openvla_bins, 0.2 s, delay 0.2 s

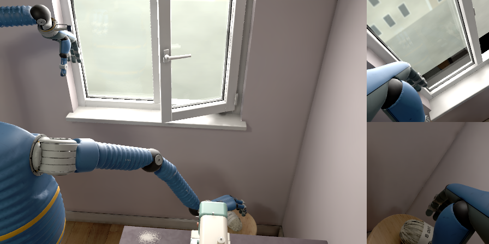R 278 549 1893, 38 68 63, 82 -56 12, 96, tips 27 14 198, 38 135 200, 7 136 199, -22 136 194. L -568 -287 1612, -1 86 52, -8 51 -85, 154, tips 26 17 196, 37 -167 199, 7 -168 200, -22 -169 194. Camera 1975, 1 -86 -52

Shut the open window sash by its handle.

119 96 111 126 115 117 116 128 134 128 128 122 128 128 121 128 128 121 128 128 128 128 128 128 128 255 128 128 128 128 128 128 128 128 128 128 128 128
